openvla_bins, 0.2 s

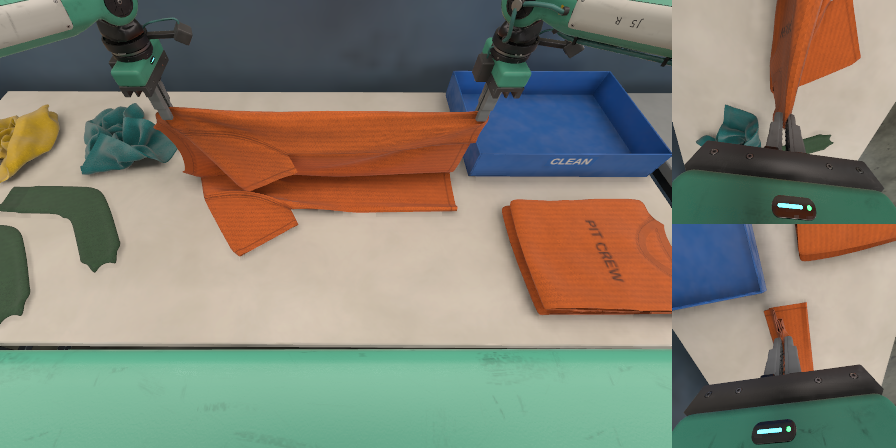R 292 -223 649, 0 54 84, 0 84 -54, 4. L -340 -227 651, 1 53 85, 0 85 -53, 6. Base. Head 0 57. Camera 669, 0 -54 -84

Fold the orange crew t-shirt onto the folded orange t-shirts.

128 149 132 137 128 128 3 129 150 132 137 127 129 17 128 128 128 128 128
